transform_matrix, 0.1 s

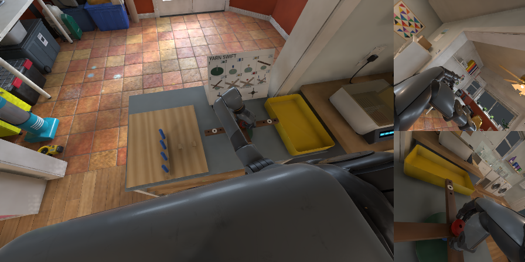R 455 -363 99, 1 0 -100, -57 -82 0, 47, tips 17 15 123, 26 79 125, 6 79 125, -13 40 66. L 437 460 772, 99 -13 1, -13 -96 -24, 96, tips 17 13 122, 29 -106 123, 6 -107 125, -18 -107 121. Base. Head -13 62. Camera 113 -15 777, 46 -11 -88, -23 -97 0
right matrix: 0.824 -0.567 0.005 0.455 -0.567 -0.824 0.003 -0.363 0.003 -0.005 -1.000 0.099; gripper: 0.047; thumb: 0.017 0.015 0.123; index: 0.026 0.079 0.125; middle: 0.006 0.079 0.125; ring: -0.013 0.040 0.066
left matrix: -0.039 -0.129 0.991 0.437 -0.232 -0.963 -0.134 0.460 0.972 -0.235 0.008 0.772; gripper: 0.096; thumb: 0.017 0.013 0.122; index: 0.029 -0.106 0.123; middle: 0.006 -0.107 0.125; ring: -0.018 -0.107 0.121
base: 0.000 0.000 0.000
head: -0.234 1.075

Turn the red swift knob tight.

right matrix: 0.895 -0.447 0.005 0.454 -0.447 -0.895 0.003 -0.364 0.003 -0.005 -1.000 0.099; index: 0.027 0.079 0.125; middle: 0.006 0.078 0.125; ring: -0.013 0.041 0.066
left matrix: -0.040 -0.129 0.991 0.437 -0.232 -0.963 -0.135 0.460 0.972 -0.236 0.008 0.772
